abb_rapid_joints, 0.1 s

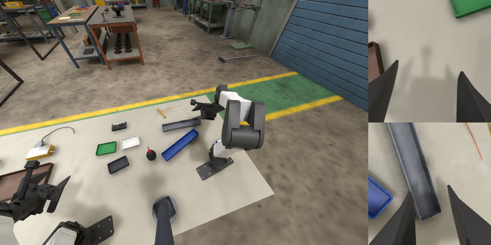R joints -34 -18 135 42 56 77, 335 -329 117, 56 30 -77, 82 -33 47, 44. L joints -41 -43 151 41 56 104, 296 330 120, 69 -15 -71, -55 -74 -38, 75. Camera -92 -37 642, 57 -31 -76, -47 -88 0
T_ROB_R: MoveAbsJ [-34.3,-18.0,134.8,42.2,55.8,77.1], vmax, fine, tool0;
T_ROB_R: g_MoveTo 44.0;
T_ROB_L: MoveAbsJ [-40.6,-42.9,151.2,40.9,55.7,104.1], vmax, fine, tool0;
T_ROB_L: g_MoveTo 75.0;

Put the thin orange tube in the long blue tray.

T_ROB_R: MoveAbsJ [-25.1,-14.3,129.3,42.4,65.6,82.8], vmax, fine, tool0;
